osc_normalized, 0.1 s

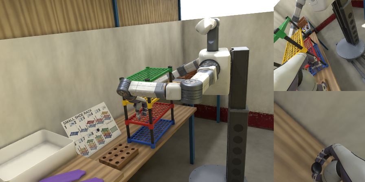R 688 -372 83, 0 0 -100, 98 -19 0, 26, tips 15 25 124, 24 66 126, 6 66 125, -10 40 65, -21 39 59. L 421 449 360, 0 0 -100, 22 97 0, 34, tips 15 -22 124, 24 -71 125, 6 -71 125, -10 -41 66, -21 -39 59. Base. Camera 50 1474 848, 33 -89 -30, -94 -32 -10

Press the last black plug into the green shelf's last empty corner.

[-0.001, -0.001, 0.157, 0.000, 0.000, 0.000, 0.77, 0.000, 0.000, 0.000, 0.000, 0.000, 0.000, 0.000, 0.000, 0.000, 0.000, 0.000, -0.006, 0.000, 0.000, 0.000, 0.000, 0.000, 0.000, 0.000, 0.000, 0.000, 0.29, 0.000, 0.000, 0.000, 0.000, 0.000, 0.000, 0.000, 0.000, 0.000, 0.000, 0.000, 0.000, 0.000, 0.000, 0.000, 0.000, 0.000, 0.000]
